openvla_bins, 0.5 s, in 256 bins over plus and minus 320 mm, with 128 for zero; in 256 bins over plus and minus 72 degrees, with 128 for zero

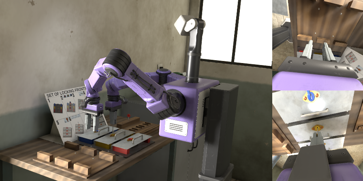R -129 177 1970, -2 99 17, 52 -13 85, 3. L -214 180 1692, -6 98 19, -85 -15 51, 36. Base. Camera 667, 6 -98 -19

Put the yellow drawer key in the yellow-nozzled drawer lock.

128 129 128 128 128 128 1 128 128 128 128 128 128 97 128 128 128
